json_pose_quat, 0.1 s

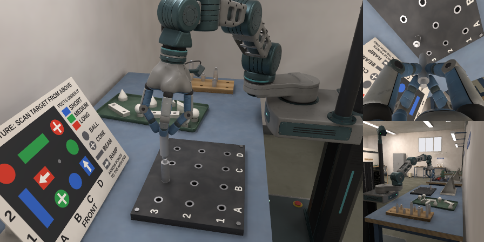R 459 537 204, 11 16 -98, -17 97 14, 17, tips 0 -18 157, 18 0 158, 0 18 157, -18 0 157. Base. Camera 296 1174 571, 16 -87 -47, -98 -18 0
{"arm": {"position": [0.459, 0.537, 0.204], "rotation": [0.063, -0.083, 0.992, 0.075], "gripper": 0.017, "thumb": [0.000, -0.018, 0.157], "index": [0.018, 0.000, 0.158], "middle": [0.000, 0.018, 0.157], "ring": [-0.018, 0.000, 0.157]}, "base": [0.000, 0.000, 0.000]}

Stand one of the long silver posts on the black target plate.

{"arm": {"position": [0.465, 0.581, 0.185], "rotation": [0.067, -0.088, 0.991, 0.078], "gripper": 0.002, "thumb": [0.000, -0.006, 0.151], "index": [-0.001, 0.000, 0.148], "middle": [0.000, 0.000, 0.148], "ring": [0.001, 0.000, 0.147]}}
